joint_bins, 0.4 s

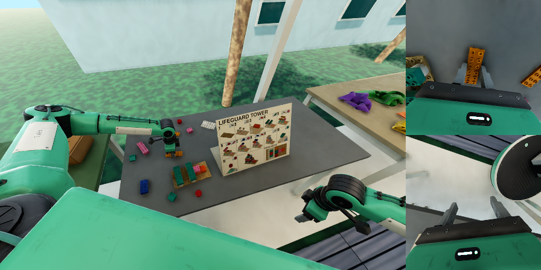R joints 51 75 -78 135 64 -80 4, 361 -325 79, 0 -1 -100, -84 54 -1, 80. L joints 76 55 -106 106 74 -66 -14, 518 299 14, 0 0 -100, 93 36 0, 31. Torso joints 620. Base. Head 15 48. Camera 130 20 669, 65 17 -74, 26 -97 0

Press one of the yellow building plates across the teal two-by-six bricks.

128 128 128 128 128 128 128 185 129 129 129 129 129 127 128 1 128 128 128 128 128 128
